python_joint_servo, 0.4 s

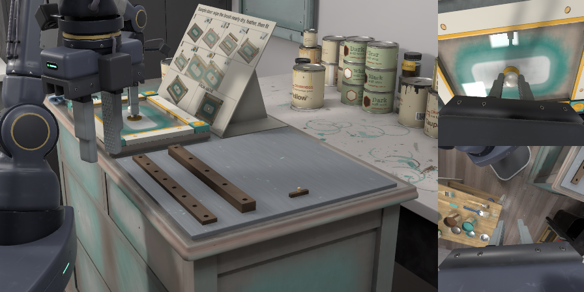R joints -12 2 13 92 -19 95 55, 353 -183 237, 0 0 -100, 50 86 0, 26. L joints 36 3 -38 98 -4 61 133, 162 584 52, 0 -1 -100, 41 -91 0, 28. Torso joints 572. Base. Camera 587 -814 480, -14 93 -35, 99 14 -1
right.servo_j([-0.210, 0.033, 0.230, 1.597, -0.325, 1.666, 0.963])
right.gripper.move(0.026)
left.servo_j([0.620, 0.052, -0.658, 1.706, -0.078, 1.065, 2.318])
left.gripper.move(0.028)
torso.move(0.572)
base.move(0.000, 0.000, 0.000)

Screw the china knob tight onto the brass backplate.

left.servo_j([0.638, 0.050, -0.634, 1.708, -0.085, 1.064, 1.724])
left.gripper.move(0.000)
